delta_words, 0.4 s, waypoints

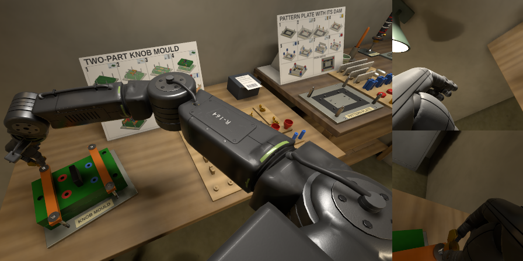R -433 421 289, 0 100 1, -99 -1 14, 5, tips 13 27 105, 13 52 105, 6 37 56, -8 34 50, -18 34 45. L -530 191 39, 0 100 0, 62 0 -78, 81, tips 13 10 103, 18 -89 104, 3 -90 105, -11 -90 102, -24 -88 86. Base. Head -38 46. Camera 536, 0 72 70, 100 0 0

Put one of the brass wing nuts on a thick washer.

R left 1 down 6 near 1 tipright 1 close 5t501506499i500495498m500500500r500500499l500500500 L right 0
